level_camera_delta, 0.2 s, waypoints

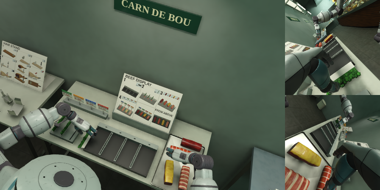R 372 1350 702, 19 86 47, -93 -1 38, 119, tips 21 -14 152, 30 130 154, 6 130 155. L -226 1423 871, 19 98 6, -92 16 35, 70, tips 21 -13 153, 30 -103 154, 6 -103 154. Base. Camera 1492, 8 75 66, 99 -11 0

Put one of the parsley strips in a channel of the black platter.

R500500500t500500500i500500500 L500503500500500500501t500501501i500500500m500499499 B500500500
